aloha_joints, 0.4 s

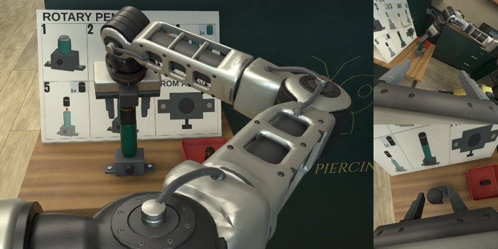R joints 85 51 -79 99 -112 81 51, 550 -250 145, 44 -2 -90, -5 -100 0, 52. L joints 57 39 -29 91 -62 82 -36, 471 105 276, -4 -94 -34, -98 -3 19, 110. Torso joints 313. Camera -119 -195 533, 82 -21 -53, -22 -97 5
[0.989, 0.676, -0.505, 1.592, -1.081, 1.429, -0.633, 1.00, 1.487, 0.897, -1.375, 1.733, -1.954, 1.412, 0.885, 0.47, 0.313]

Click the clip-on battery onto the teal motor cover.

[0.989, 0.676, -0.505, 1.593, -1.081, 1.429, -0.633, 1.00, 1.561, 0.884, -1.332, 1.716, -1.893, 1.501, 0.857, 0.47, 0.313]
